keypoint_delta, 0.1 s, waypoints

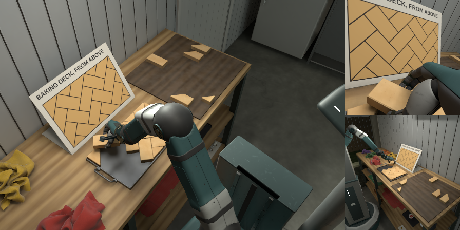R -244 1043 758, -44 90 -4, -17 -4 98, 47, tips 15 14 124, 21 77 125, 4 77 125. Base. Camera 1114, 2 76 65, 100 -3 0

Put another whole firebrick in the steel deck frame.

R511499488497500515503502487t502525495i500484497m500491498 B500500500
